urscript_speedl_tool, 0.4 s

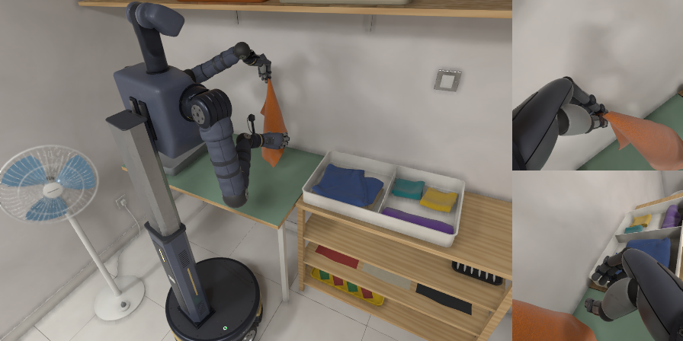R 40 798 1329, 30 41 86, 95 0 -32, 29, tips 15 25 124, 21 69 125, 4 69 125, -13 69 122, -27 71 109. L -2 602 1533, 11 99 12, -64 16 -75, 0, tips 16 -41 126, 24 -52 126, 3 -49 126, -13 -47 122, -28 -49 110. Base. Camera 1880, -6 60 80, 100 9 0

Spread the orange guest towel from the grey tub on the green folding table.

speedl(in_tool([-0.001, 0.001, 0.003, 0.09, 0.00, -0.04]), a=5) # right
rq_move(177) # right
set_thumb([0.000, 0.000, 0.000]) # right
set_index([0.000, 0.000, 0.000]) # right
set_middle([0.000, 0.000, 0.000]) # right
set_ring([0.000, 0.000, 0.000]) # right
set_little([0.000, 0.000, 0.000]) # right
speedl(in_tool([-0.006, 0.005, -0.001, -0.04, 0.05, 0.24]), a=5) # left
rq_move(255) # left
set_thumb([0.000, 0.000, 0.000]) # left
set_index([0.000, 0.000, 0.000]) # left
set_middle([0.000, 0.000, 0.000]) # left
set_ring([0.000, 0.000, 0.000]) # left
set_little([0.000, 0.000, 0.000]) # left
set_base([0.000, 0.000, 0.000])
